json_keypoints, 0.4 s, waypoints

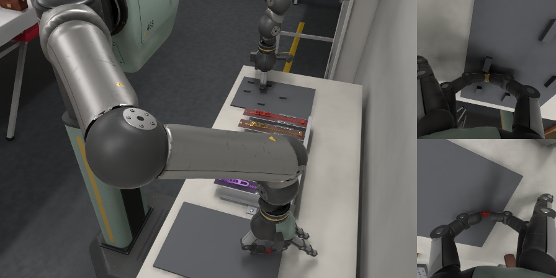R 502 -299 16, 4 2 -100, 90 43 4, 10, tips 0 -17 129, 23 93 137, 0 11 131, -23 96 135. L 344 368 8, -2 3 -100, 20 -98 -4, 5, tips 0 13 130, 23 -100 131, 0 -9 131, -23 -100 131. Base. Camera 511 -760 761, -23 70 -67, 95 31 0
{"right": {"points": [497.8, -301.9, 136.1, 488.7, -305.8, 15.5, 515.8, -293.0, 16.8], "thumb": [0.0, -16.6, 129.0], "index": [23.0, 92.7, 137.4], "middle": [0.0, 11.1, 130.5], "ring": [-23.0, 95.8, 135.0]}, "left": {"points": [346.1, 363.4, 127.8, 346.6, 355.3, 7.5, 341.6, 379.7, 8.4], "thumb": [0.0, 13.2, 129.6], "index": [23.0, -100.4, 131.2], "middle": [0.0, -9.4, 131.2], "ring": [-23.0, -100.3, 131.3]}, "base": [0.0, 0.0, 0.000]}

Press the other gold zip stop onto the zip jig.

{"right": {"points": [498.5, -302.8, 135.4, 494.0, -304.5, 15.0, 512.0, -296.0, 15.9], "thumb": [0.0, -13.7, 127.6], "index": [23.0, 96.7, 134.1], "middle": [0.0, 6.9, 128.2], "ring": [-23.0, 96.2, 135.2]}, "left": {"points": [346.2, 363.5, 127.5, 346.1, 357.8, 7.2, 342.1, 377.4, 7.9], "thumb": [0.0, 11.2, 127.6], "index": [23.0, -96.8, 133.7], "middle": [0.0, -4.4, 128.2], "ring": [-23.0, -96.6, 133.9]}, "base": [-0.2, 0.2, 0.001]}
